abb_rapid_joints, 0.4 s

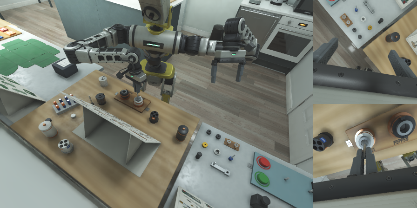R joints 90 27 -82 123 91 -93 -55, 323 -38 121, 5 7 -100, -49 -87 -9, 6. L joints 134 85 -89 126 -85 110 -121, 337 372 304, 45 16 -88, 34 -94 0, 110. Torso joints 377. Base. Camera 901 140 704, -65 -7 -75, -19 98 7
T_ROB_R: MoveAbsJ [90.1,26.9,-82.0,123.0,91.2,-92.8,-54.7], vmax, fine, tool0;
T_ROB_R: g_MoveTo 6.3;
T_ROB_L: MoveAbsJ [134.2,84.6,-88.7,126.5,-84.8,109.9,-120.8], vmax, fine, tool0;
T_ROB_L: g_MoveTo 110.0;
Set_torso [376.5];
Set_base [0.0,0.0,0.0];

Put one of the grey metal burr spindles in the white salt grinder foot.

T_ROB_R: MoveAbsJ [89.4,23.0,-84.6,118.3,91.5,-94.9,-55.4], vmax, fine, tool0;
T_ROB_R: g_MoveTo 0.4;
